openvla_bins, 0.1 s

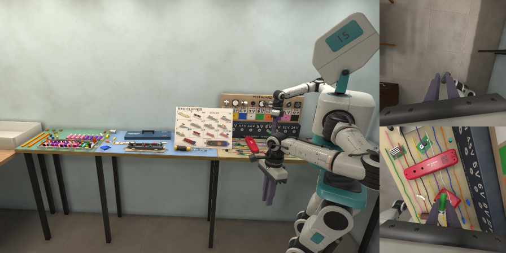R 576 40 1642, -3 94 35, 50 -29 82, 18. L 313 298 965, -2 93 35, -22 -35 91, 18. Base. Camera 712, 2 -93 -35

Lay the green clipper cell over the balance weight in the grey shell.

127 128 128 128 128 128 0 128 128 128 128 128 128 36 128 128 128
